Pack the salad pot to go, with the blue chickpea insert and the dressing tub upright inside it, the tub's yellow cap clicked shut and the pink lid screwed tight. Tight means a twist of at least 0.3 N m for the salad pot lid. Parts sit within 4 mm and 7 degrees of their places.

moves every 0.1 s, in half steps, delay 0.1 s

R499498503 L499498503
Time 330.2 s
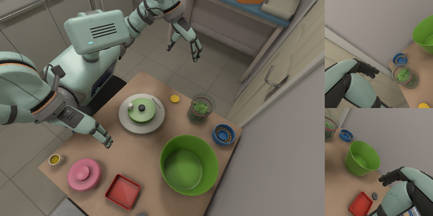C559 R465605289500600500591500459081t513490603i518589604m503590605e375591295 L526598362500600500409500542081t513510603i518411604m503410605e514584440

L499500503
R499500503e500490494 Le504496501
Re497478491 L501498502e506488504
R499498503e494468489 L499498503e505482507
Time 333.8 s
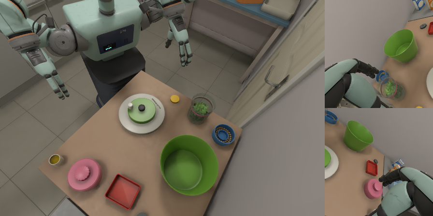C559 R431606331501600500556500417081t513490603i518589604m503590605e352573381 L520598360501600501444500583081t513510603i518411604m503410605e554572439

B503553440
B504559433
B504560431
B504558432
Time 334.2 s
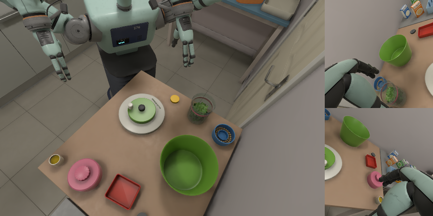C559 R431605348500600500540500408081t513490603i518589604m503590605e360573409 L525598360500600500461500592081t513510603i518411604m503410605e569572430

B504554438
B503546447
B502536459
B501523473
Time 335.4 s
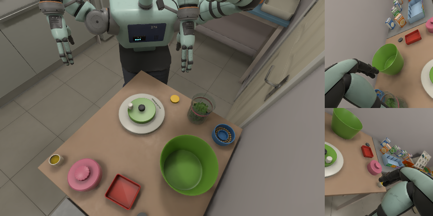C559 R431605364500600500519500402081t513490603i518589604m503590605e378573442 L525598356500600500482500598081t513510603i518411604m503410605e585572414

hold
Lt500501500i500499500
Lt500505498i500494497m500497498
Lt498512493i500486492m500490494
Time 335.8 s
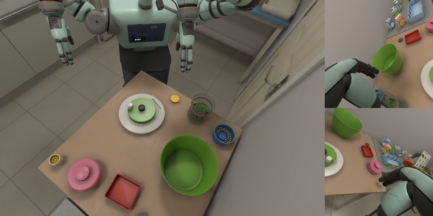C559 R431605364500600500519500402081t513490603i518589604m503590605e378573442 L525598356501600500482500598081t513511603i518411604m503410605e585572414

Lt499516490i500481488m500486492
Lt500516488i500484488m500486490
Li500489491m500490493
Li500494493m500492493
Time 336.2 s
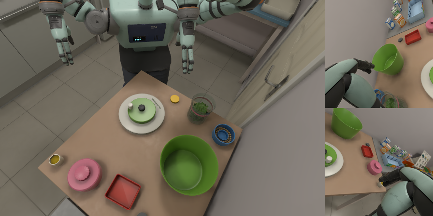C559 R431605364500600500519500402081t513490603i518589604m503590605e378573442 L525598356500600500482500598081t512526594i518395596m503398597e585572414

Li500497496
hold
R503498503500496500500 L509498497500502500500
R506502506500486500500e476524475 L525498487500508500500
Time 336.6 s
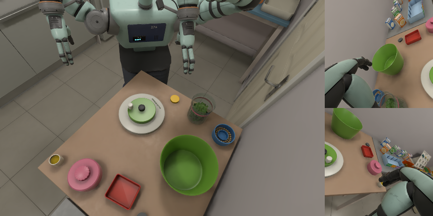C559 R431605364500600500520500402081t513490603i518589604m503590605e378573442 L525598356501600500482500598081t512531589i518390590m503390591e585572414

R510508509500478500500e464538464 L542496474500512500500
R515512512500476500500e469536469 L558498462500512500500
R518514515500474500500 L572498453500514500500
R521514516500472500500 L583498447498514501500
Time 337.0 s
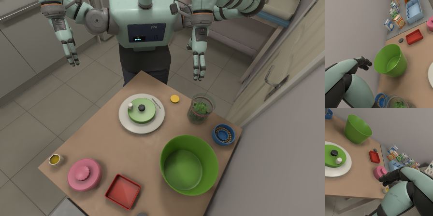C559 R433608365500600500535499406081t513490603i518589604m503590605e372579437 L535598349500600501490499600081t512531589i518390589m503390591e590577413

R521516518500472500500 L588496443498514501500
R519518518500474500500 L588498443500514500500
R519518517500474500500 L585498442499514498500
R519518517500474500500 L587498441497514499500
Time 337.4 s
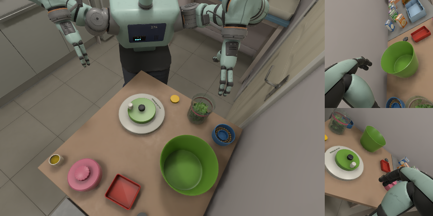C559 R438612369500600499554499416081t513490603i518589604m503590605e368585433 L555598336500600501502499600081t512531589i518390589m503390591e596585412

R519518517500474500500 L587500441497514499500
R521518516500472500500 L588502443497514499500
R521518516500472500500 L579518448497514499500
R519518517502474499500 L563548458497514499500
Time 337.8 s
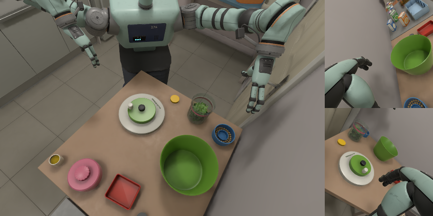C559 R442617372500600499570499429081t513490603i518589604m503590605e367588430 L574599323500600500513500599081t512531589i518390589m503390591e595591407

R519518518502474499500 L543574472499514498500
R519516518500472500500 L521592488500514500500
R519516517500472500500 L506600498498514501500
R519518517500474500500 L501604504498514501500
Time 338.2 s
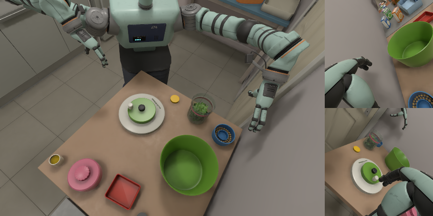C559 R447621375500600500583500445081t513490603i518589604m503590605e366591426 L582617317500600500524500597081t512531589i518390589m503390591e598601405

R519520517500474500500 L499602504500514500500
R519518517500474500500 L499602503500516500500
R518516515500472500500 L499598503500516500500e512548504
R517514513500472500500 L499588503500514500500
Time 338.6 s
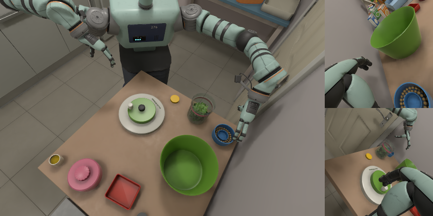C559 R451626378500600500593500463081t513490603i518589604m503590605e366594421 L582640317500600500535500594081t512531589i518390589m503390591e604614408

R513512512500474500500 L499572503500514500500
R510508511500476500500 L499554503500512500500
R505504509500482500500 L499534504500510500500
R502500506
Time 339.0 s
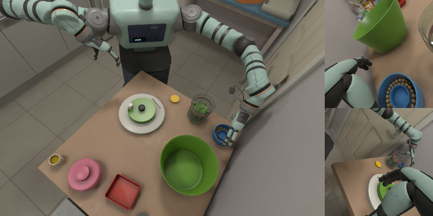C559 R454629380500600500598500482081t513490603i518589604m503590605e366598414 L582656317500600500544500590081t512531589i518390589m503390591e606622409

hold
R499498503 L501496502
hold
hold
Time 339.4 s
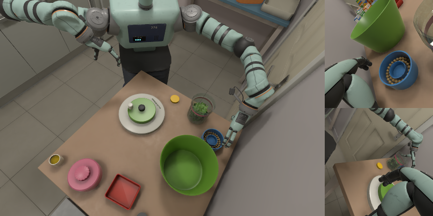C559 R454629380500600500599500483081t513490603i518589604m503590605e366599413 L582657317500600500545500589081t512531589i518390589m503390591e606623409

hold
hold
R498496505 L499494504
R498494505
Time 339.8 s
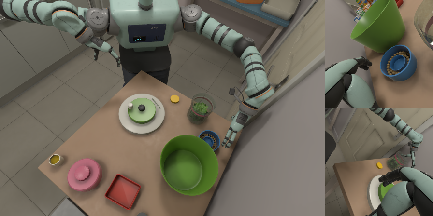C559 R454629380500600500599500483081t513490603i518589604m503590605e366599413 L582657317500600500545500589081t512531589i518390589m503390591e605623409

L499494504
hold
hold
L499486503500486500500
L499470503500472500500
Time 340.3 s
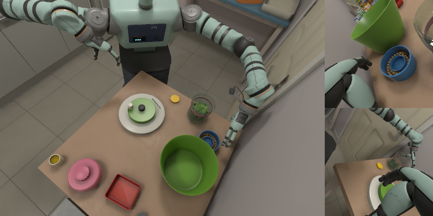C559 R454629381500600500599500483081t513490603i518589604m503590605e366599413 L582656317500600500545500589081t512531589i518390589m503390591e606623409

L499456503500466500500
L499450503500464500500
L499440503500464500500
L496436501498464501500
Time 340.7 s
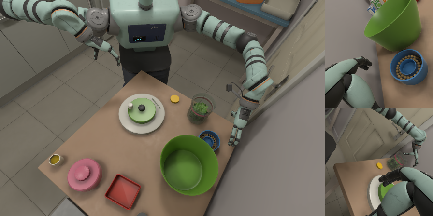C559 R454629381500600500599500483081t513490603i518589604m503590605e366598413 L582648317500600500522500598081t512531589i518390589m503390591e606617410

L486436497498462501500
L474442492500462500500
L459458485500462500500
R499498503 L448476480500462500500
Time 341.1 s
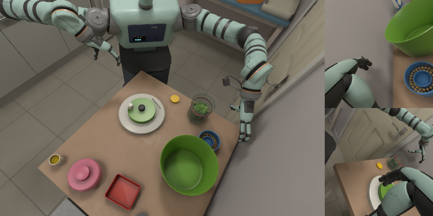C559 R454629381500600500599500483081t513490603i518589604m503590605e366599413 L579635316500600500494500600081t512531589i518390589m503390591e603609407

L444496480500464500500
L446514481500464500500
L459534487500462500500
L472548493500462500500
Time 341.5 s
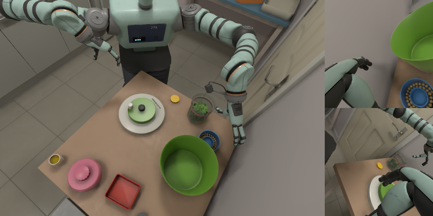C559 R454629381500600500599500483081t513490603i518589604m503590605e366599413 L567635311500600500466500594081t512531589i518390589m503390591e593605399

L487558498500462500500
L496560499498462501500
L499554503498464501500e474514482
L501546504499464498500
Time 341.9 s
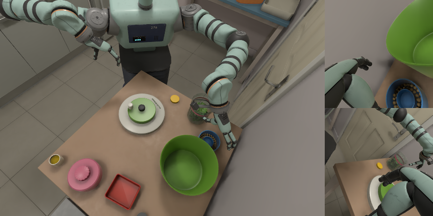C559 R454629381500600500599500483081t513490603i518589604m503590605e366598413 L563647309500600500440500580081t512531589i518390589m503390591e586608394

L501534504500466500500
L499526503500470500500
L501512502500482500500
hold
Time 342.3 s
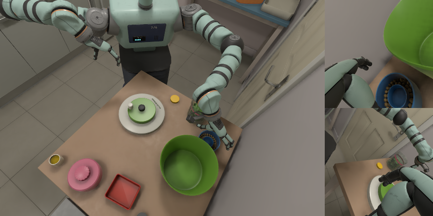C559 R454629381500600500599500483081t513490603i518589604m503590605e366598413 L563656309500600500422500562081t512531589i518390589m503390591e581610391

hold
hold
hold
L501512502t500498502i500503503m500502503
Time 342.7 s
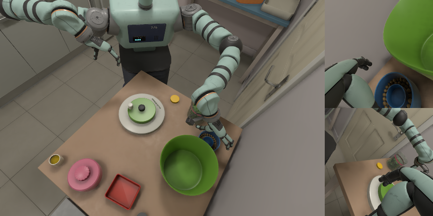C559 R454629381500600500599500483081t513490603i518589604m503590605e366598413 L563656309500600500420500560081t512531589i518390589m503390591e580610391

L503526501t500492506i500508507m500508507
L504530501t500489509i500511509m500512509
L504528501t500490507i500512509m500513509
L503520501i500513509m500512508
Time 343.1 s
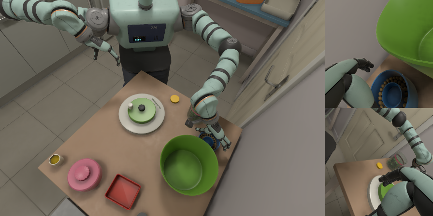C559 R454629381500600500599500483081t513490603i518589604m503590605e366598413 L564661309500600500420500560081t512525595i518397595m503396597e580613390

L501508502t500496502i500514507m500512506
Lt500496502i500515504m500513503
L501498504t500495503i500512503m500513502
Lt500493504i500496499m500511501
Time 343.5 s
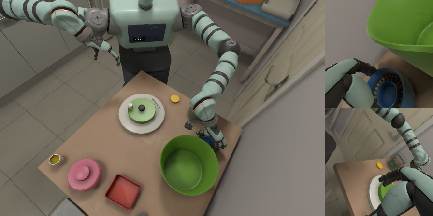C559 R454629381500600500599500483081t513490603i518589604m503590605e366598413 L564665309500600500420500560081t512518599i518413604m503411605e580614390

Lt500504497m500508500
Lt500497500i500508501m500501500
Lt500489503i500517503m500503500
L501498502t500481506i500519502m500503500
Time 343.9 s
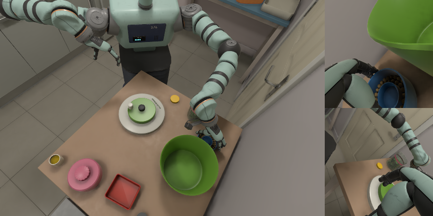C559 R454629381500600500599500483081t513490603i518589604m503590605e366598413 L564665309500600500420500560081t513520599i518412605m503418605e580615390

Li500511501m500504500
L503500503t501483505
L503500503t502485505i499511501
Lt501486504i499512501m500505500
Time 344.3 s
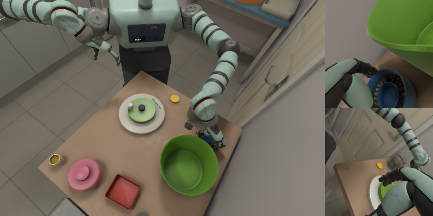C559 R454629381500600500599500483081t513490603i518589604m503590605e366598413 L564665309500600500420500560081t512517600i518418605m503417605e580615390

hold
hold
Lt499488503i499515502m501508501
hold
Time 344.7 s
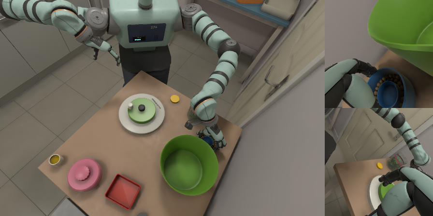C559 R454629381500600500599500483081t513490603i518589604m503590605e366598413 L564664309499600500420499560081t513514602i518416605m503416605e580615390

hold
R520498497500498500500 L503488501499508498500
R542498493 L503474501499518498500
R561496486 L503462501499522498500
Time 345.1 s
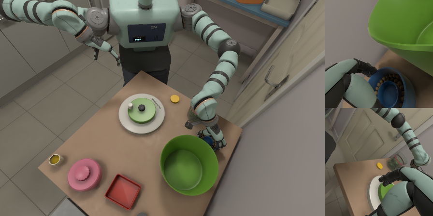C559 R455629380500600500599500484081t513490603i518589604m503590605e367601409 L564664309500600501422499562081t513514602i518416605m504416605e581614390

R576496485 L501448504498524501500t498490502i499516502
R590496484500498500500 L501438504498524501500
R598496484 L502432506500526500500
R601498480497498499500 L501432504500526500500
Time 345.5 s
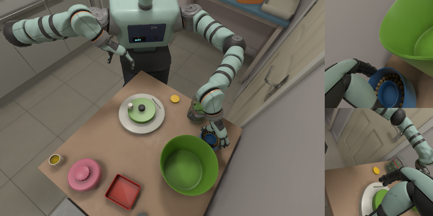C559 R471629377500600501599500485081t513490603i518589604m503590605e380609385 L564654309500600500434500575081t513514602i518416605m504416605e585610393

R601498480497498499500 L499432504500524500500
R601498480 L498432507500524500500
R601498478 L498434511500526500500
R599498479499498498500 L494440524500526500500e515476518
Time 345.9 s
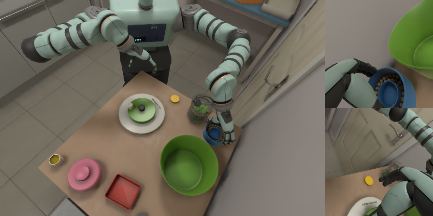C559 R494629372499600501599501486081t513490603i518589604m503590605e402609369 L564640309500600500450500587081t513514602i518416605m504416605e588605396

R599498479 L492448537500524500500
R599500479 L489462551500524500500
R597508480497498499500 L486476560500526500500
R583532483e579536489 L485488563501526502500t497491502i499517502
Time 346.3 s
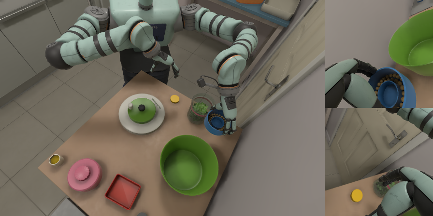C559 R516629368499600501599501487081t513490603i518589604m503590605e425608363 L562629316501600499468501595081t513514602i518416605m504416605e594600402

R563560486499498496500 L485496563501524502500
R535584490 L483498564502524499500
R509594495 L481498564502526499500
R496590499499498498500 L481500560503526501500
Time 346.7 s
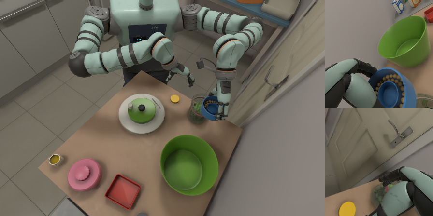C559 R531639365499600500599501489081t513490603i518589604m503590605e438617361 L560628328500600499484501599081t512515601i518417605m504416606e602600410

R496576501 L486502550503524501500
R499560503 L491508535502522499500
R499542503 L495512521500520500500
R496522501500498500500 L495508510501512502500t500490502i499515502
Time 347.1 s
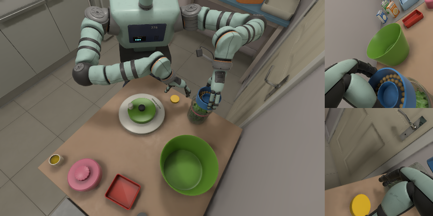C559 R531659365500600500599500490081t513490603i518589604m503590605e436630361 L556629340501600499505501600081t512515601i518417605m504417606e608601417

hold
hold
hold
Lt498492502i499517502
